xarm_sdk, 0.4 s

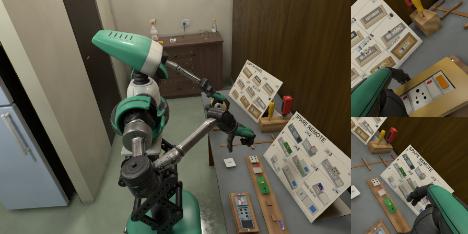R 410 -253 317, 1 0 -100, 91 41 1, 66, tips 16 6 125, 23 87 126, 6 87 126, -10 40 66, -21 39 60. L 427 409 67, -1 -1 -100, -100 -4 1, 86, tips 14 8 124, 24 -93 125, 6 -94 126, -10 -43 56, -22 -42 51. Base. Camera 227 -1005 993, -6 83 -56, 99 1 -10
right.set_servo_cartesian([410.2, -252.9, 316.9, 179.6, 0.2, 114.3])
right.set_gripper_position(585)
right.move_thumb(15.7, 5.8, 124.6)
right.move_index(23.4, 87.0, 125.7)
right.move_middle(6.5, 86.8, 125.7)
right.move_ring(-9.7, 40.4, 65.8)
right.move_little(-21.2, 39.0, 59.5)
left.set_servo_cartesian([427.1, 409.4, 66.5, 179.7, -0.3, -87.8])
left.set_gripper_position(762)
left.move_thumb(14.5, 7.7, 123.5)
left.move_index(23.9, -93.0, 125.5)
left.move_middle(6.1, -93.7, 125.7)
left.move_ring(-10.3, -43.1, 56.1)
left.move_little(-21.9, -41.6, 50.8)
base.move(0.0, 0.0, 0.0)

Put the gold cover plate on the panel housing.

right.set_servo_cartesian([412.1, -252.3, 316.3, 179.7, 0.2, 114.3])
right.set_gripper_position(588)
right.move_thumb(16.2, 5.9, 124.6)
right.move_index(23.3, 87.4, 125.7)
right.move_middle(6.4, 87.0, 125.7)
right.move_ring(-9.8, 40.3, 65.5)
right.move_little(-21.0, 39.0, 59.6)
left.set_servo_cartesian([424.7, 410.1, 63.9, 179.5, -0.1, -87.7])
left.set_gripper_position(629)
left.move_thumb(18.1, -38.4, 121.5)
left.move_index(21.8, -72.1, 125.5)
left.move_middle(5.8, -74.5, 124.1)
left.move_ring(-10.6, -42.6, 55.7)
left.move_little(-21.5, -41.6, 50.7)
base.move(0.2, 0.0, 0.0)
